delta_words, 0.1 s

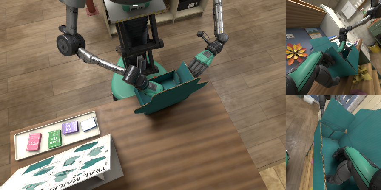R 65 781 312, 1 100 0, 98 -1 -20, 63, tips 14 7 124, 20 84 125, 4 85 125, -13 86 122, -28 88 109. L 232 723 407, -49 72 -49, 49 69 53, 46, tips 14 -16 124, 21 -77 125, 4 -77 125, -13 -78 122, -27 -80 109. Base. Camera 1598, 1 93 37, 100 -1 0

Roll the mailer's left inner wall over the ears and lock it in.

R left 2 down 14 away 1 tipright 1 close 3t501503501i500500500m500500500r500500500l500500500 L left 8 up 6 near 22 tipnear 8 cw 11 tipleft 9 open 1t500500500i500499500m500500500r500500500l500500500
